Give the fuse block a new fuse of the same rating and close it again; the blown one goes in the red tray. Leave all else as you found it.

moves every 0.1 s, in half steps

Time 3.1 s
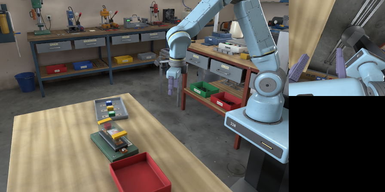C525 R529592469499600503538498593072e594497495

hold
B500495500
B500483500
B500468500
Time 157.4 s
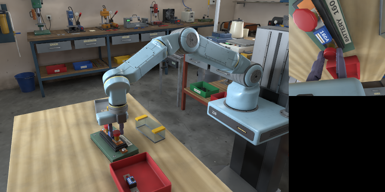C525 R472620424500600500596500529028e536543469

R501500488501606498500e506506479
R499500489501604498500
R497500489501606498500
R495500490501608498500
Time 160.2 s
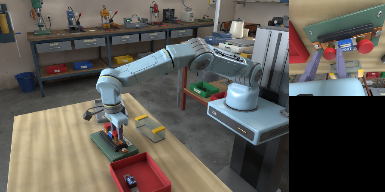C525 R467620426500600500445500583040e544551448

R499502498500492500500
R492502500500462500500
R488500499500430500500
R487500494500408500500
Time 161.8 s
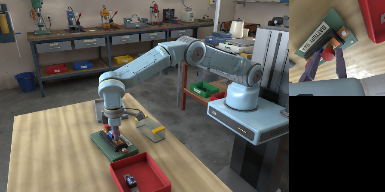C525 R470620418500600500521500402040e539548457

R518498509500386500500
R515498513500386500500
R511500514500388500500
R508500515500392500500
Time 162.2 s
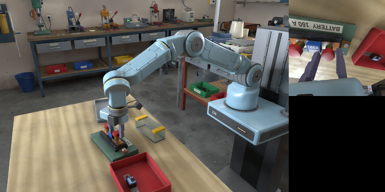C525 R473620420500600500588500452040e538543463

R503500518500392500500
R501500519498394499500
R497500516498394501500
R494500515499396502500
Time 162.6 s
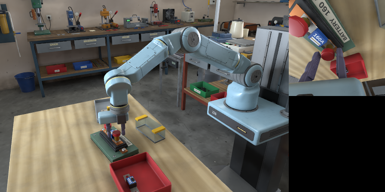C525 R474620424500600500595500531040e536542470

R492498514500398500500
R488500513500402500500
R488500505500426500500
R490500497500454500460
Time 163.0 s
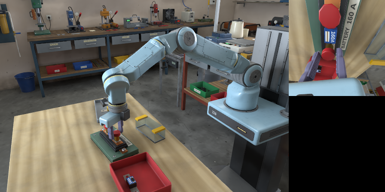C525 R471620427500600500553500585040e533544474

R495502496500476500500
R498500499
hold
R500500500
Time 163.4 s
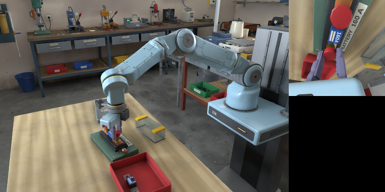C525 R471620426500600501544500590028e533545473

hold
R500500500500504500500
R502500499500532500500
R506500495500566500500e505494497
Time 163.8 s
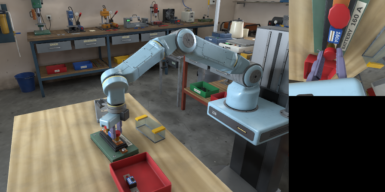C525 R471620426500600500553500585028e533545473

R509500492500586500500
R507500492500596500500
R505500489500602500500
R503500488500604500500
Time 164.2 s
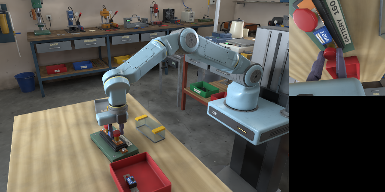C525 R472620424500600500595500530028e535543470

R501500488500604500500
R499500489501604498500
R497500489501606498500
R495502490501608498500
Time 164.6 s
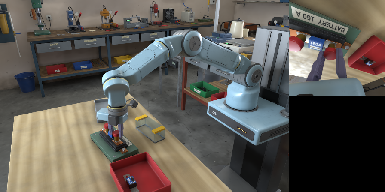C525 R472620421500600500588500452028e537544464

R494502492501608498500
R492502493501610498500
R490502497501610498500
R490502499501608498500
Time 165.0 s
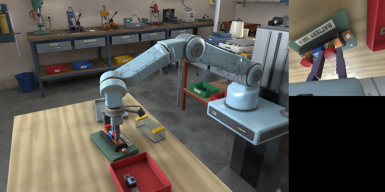C525 R470620419499600500525500403028e539547458

R489502501501612498500
R491502503501612498500
R492502506501610498500
R493502508501610498500
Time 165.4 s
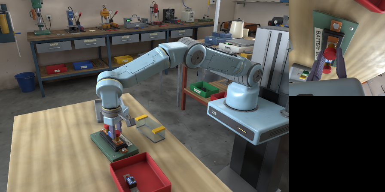C525 R467620420499600501445500417028e539551455

R495502511499612498500
R497502512499612498500
R499502512501610498500
R500502513501608498500
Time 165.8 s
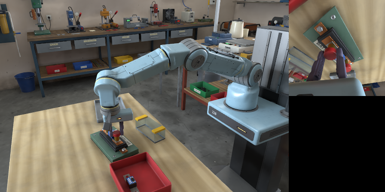C525 R465620422499600500401499486028e540552453

R505502512501610498500
R507502512501610498500
R507502510501604498500
R508504509499594498500
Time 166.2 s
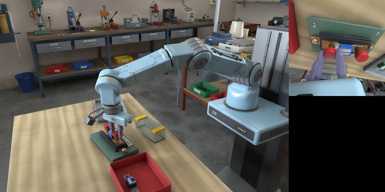C525 R466620425499600500422499563028e543551449

R507502504499566498500
R504502501499530498500
hold
hold
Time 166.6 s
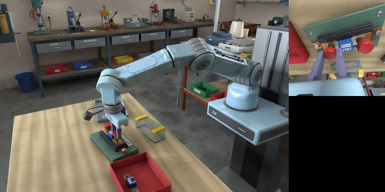C525 R467620426499600501445499583028e544551447

R500502500499498498512
hold
hold
hold
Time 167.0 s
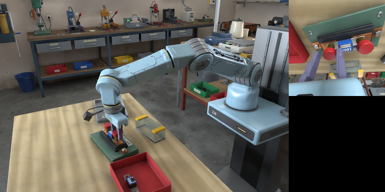C525 R467620426500600500444500583040e544551448

R501500498500496500500
R494500498500466500500
R488500499500434500500
R487500494500410500500
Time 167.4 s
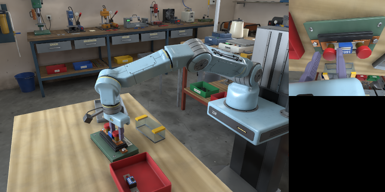C525 R466620426500600501425500566040e542552449

R491500489498398501500
R492500483498390501500
R497498482500390500500
R501500482500390500500
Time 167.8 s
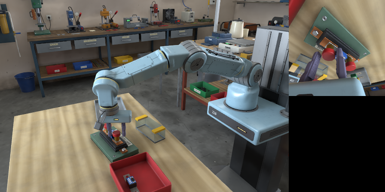C525 R464620423500600500400500502040e539554453

R505500483499392502500
R508500486499392502500
R512500487500390500500
R515500490500392500500
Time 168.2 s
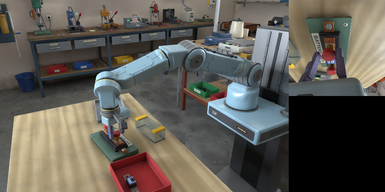C525 R466620419500600500439500421040e538553454

R517500492500392500500
R518498495499390502500
R519500499499390502500
R520498504500384500500
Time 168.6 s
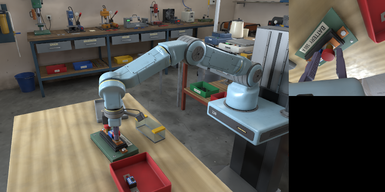C525 R470620418500600500519500402040e539548457

R516498509500386500500
R513500512500388500500
R511500514499390502500
R508500515499390502500
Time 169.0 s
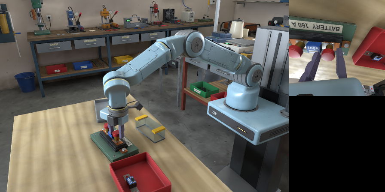C525 R473620420500600500587500450040e538543463

R506500516500392500500
R501500517500390500500
R497500518500392500500
R495500517500396500500
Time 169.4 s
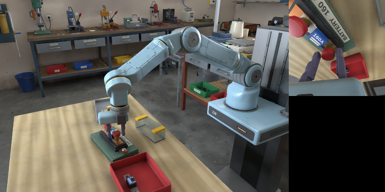C525 R474620424500600501596500529040e536542469

R492500514500398500500
R488500511498402499500
R488500507498422499500
R489500501500448500460
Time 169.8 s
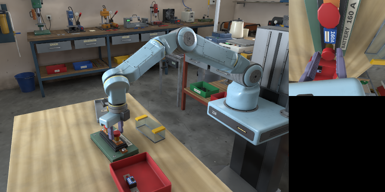C525 R471620427500600500554500584040e533544474

R495500494500476500500
R499500496500492500500
R500500500
hold
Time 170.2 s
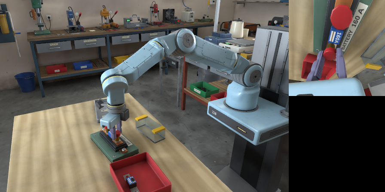C525 R471620426500600500544500590028e533545473

hold
R500500500500504500500
R502500499500530500500
R506500495500562500500e506494495
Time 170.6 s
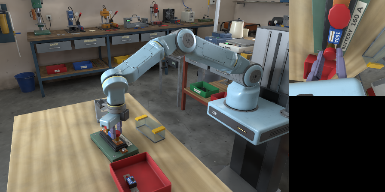C525 R471620426500600500552500585028e533545473

R509500492500584500500
R507500492500596500500
R505500489500600500500
R503500488500602500500
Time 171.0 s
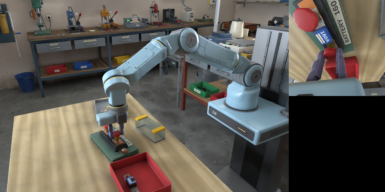C525 R472620424500600500595500533028e535543470

R501500488501606498500
R500500487501606498500
R497502489501606498500
R495502490501608498500
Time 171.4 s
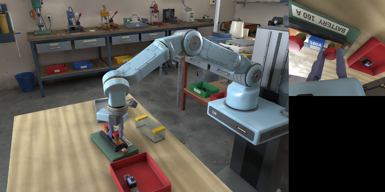C525 R472620421499600500590501456028e537544464

R494502492501612498500
R492502493501612498500
R491502495501612498500
R490502499499610498500
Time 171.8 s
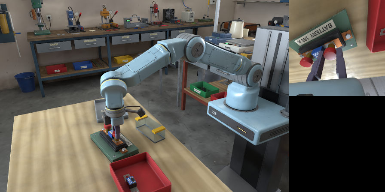C525 R470620419499600500526501404028e539547458

R489502501499610498500
R491502503499610498500
R492502506499612498500
R493502508499610498500
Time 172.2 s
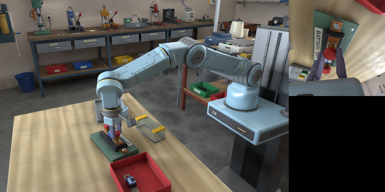C525 R467620420499600501446500416028e539551454

R495502511499612498500
R497502512499612498500
R499502512499608498500
R502502513501610498500
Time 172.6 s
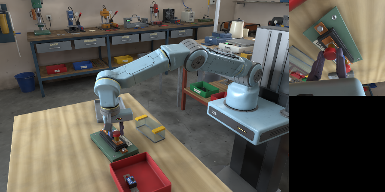C525 R465620422499600500401500483028e540552452

R504502514501612498500
R507502512501612498500
R509502511501606498500
R510502509499594498500
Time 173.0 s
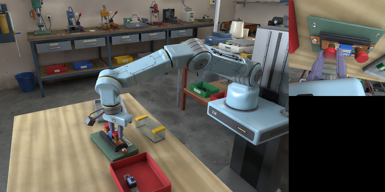C525 R466620425499600501421499562028e543551449

R508502507499568498500e506494495
R506502502499532498500
R502502501
hold
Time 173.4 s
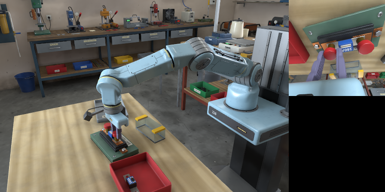C525 R467620426499600501444499583028e544551448

R502502501499500498500
R502502501499500498512
hold
hold
hold
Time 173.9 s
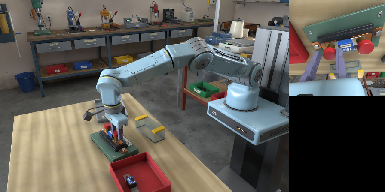C525 R467620426500600500445500583040e544551448

R498502499500484500500
R490502499500452500500
R487500496500424500500
R486500492500404500500
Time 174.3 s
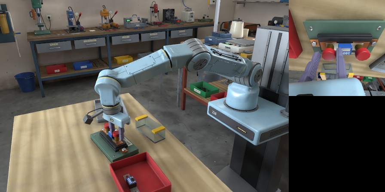C525 R466621426500600500426500567040e542552450

R492498485500396500500
R497500482500392500500
R499498483498388501500
R503500482498390499500
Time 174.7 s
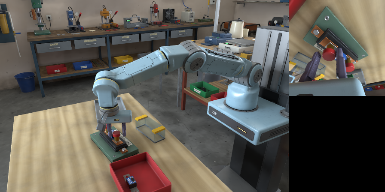C525 R465621422500600500400500494040e539554453

R505500483500392500500
R511500484499392502500
R514500487499392502500
R517498492500390500500
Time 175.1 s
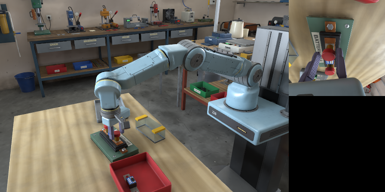C525 R467620419500600500446500416040e538553455

R516500494500392500500
R518500497500390500500
R519500499500388500500
R517500505499388502500
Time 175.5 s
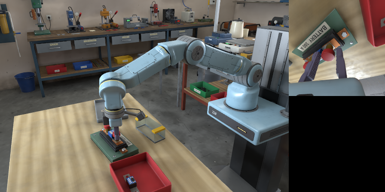C525 R470621418500600500527500404040e539548458

R516498509499386502500
R515498513500386500500
R510500515500390500500
R505500518500390500500
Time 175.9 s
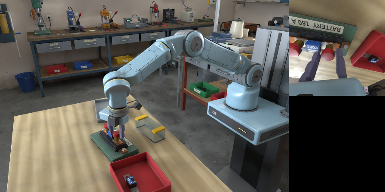C525 R473621420500600500585500448040e538543464

R503500518500390500500
R501500517498394499500
R497498518498394499500
R493500517499398502500
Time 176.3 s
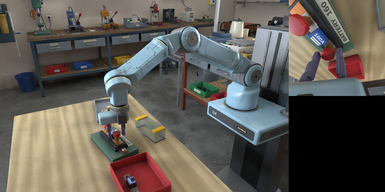C525 R474620425500600500593500537040e536542470

R490502512499400502500
R489500509500406500500
R489500503500434500500
R490500497500462500460
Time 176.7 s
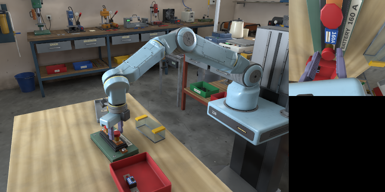C525 R471621426500600500551500586040e533544474

R495500496500484500500
hold
hold
hold
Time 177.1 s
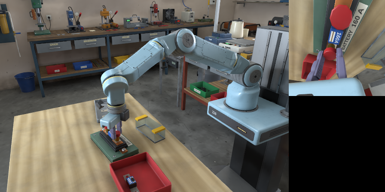C525 R471620426500600500544500590028e533545474

hold
R502500499500510500500
R505500497500542500500
R508500494500572500500
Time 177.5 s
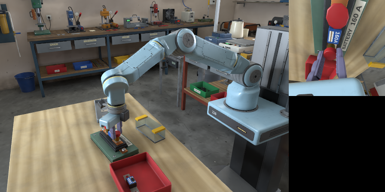C525 R471620426500600500556500583028e533544473

R509500492500590500500
R507500490500598500500
R505500489500602500500
R503502488500602500500
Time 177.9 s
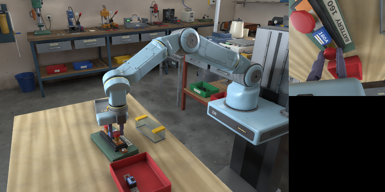C525 R472620424500600500597500525028e536543468

R501502488501604498500
R500502487501606498500
R497502489501608498500e504512480
R495502490501608498500
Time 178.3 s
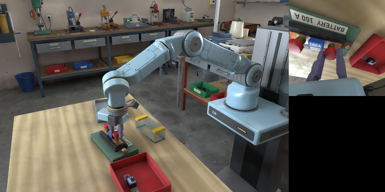C525 R472620421499600500585501448028e538544463

R492502491501610498500
R492502493501612498500
R490502497499610498500
R490502499499608498500
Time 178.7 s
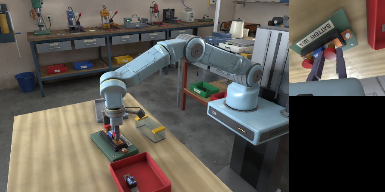C525 R469620419499600500519501402028e539548458

R489502501499612498500
R491502503499612498500
R491502508499610498500
R493502508501610498500
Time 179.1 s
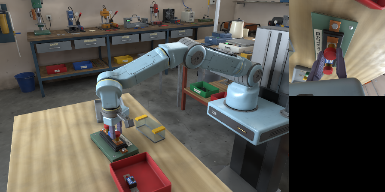C525 R467620420500600500440500420028e539551455

R495502511501612498500
R497502512501612498500
R500502513501610498500
R502502513501610498500
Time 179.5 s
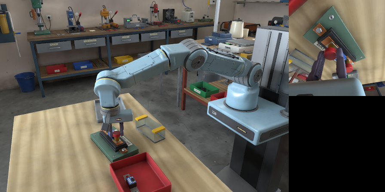C525 R465620423499600500400499493028e540552452

R505502512501600498500
R505502510501590498500
R505502506501558498500
R503502503501524498500
